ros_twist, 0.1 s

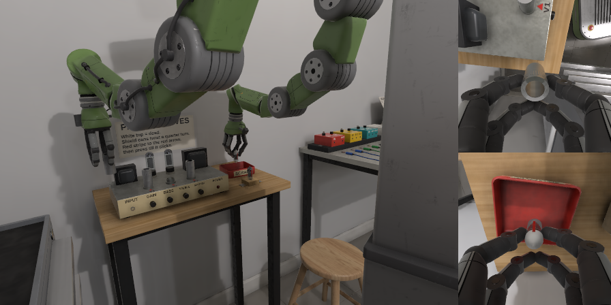R 602 -385 92, 16 -5 -99, 30 95 0, 16, tips 18 -16 146, 18 16 146, -18 6 146, -18 -5 146. L 617 177 187, 0 0 -100, -97 22 0, 24, tips 19 20 146, 18 -20 146, -18 -6 146, -18 5 145. Base. Camera -137 481 366, 65 -73 -23, -75 -65 -5

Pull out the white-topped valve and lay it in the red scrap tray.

right_twist: {linear: {x: 0.036, y: -0.008, z: -0.111}, angular: {x: -0.18, y: -0.52, z: 0.04}}
right_gripper: {position: 0.000}
right_thumb: {thumb_x: 0.000, thumb_y: 0.000, thumb_z: 0.000}
right_index: {index_x: 0.000, index_y: 0.000, index_z: 0.000}
right_middle: {middle_x: 0.000, middle_y: 0.000, middle_z: 0.000}
right_ring: {ring_x: 0.000, ring_y: 0.000, ring_z: 0.000}
left_twist: {linear: {x: 0.000, y: 0.000, z: 0.000}, angular: {x: 0.00, y: 0.00, z: 0.00}}
left_gripper: {position: 0.009}
left_thumb: {thumb_x: 0.000, thumb_y: 0.000, thumb_z: 0.000}
left_index: {index_x: 0.000, index_y: 0.000, index_z: 0.000}
left_middle: {middle_x: 0.000, middle_y: 0.000, middle_z: 0.000}
left_ring: {ring_x: 0.000, ring_y: 0.000, ring_z: 0.000}
cmd_vel: {linear: {x: 0.000, y: 0.000}, angular: {z: 0.00}}
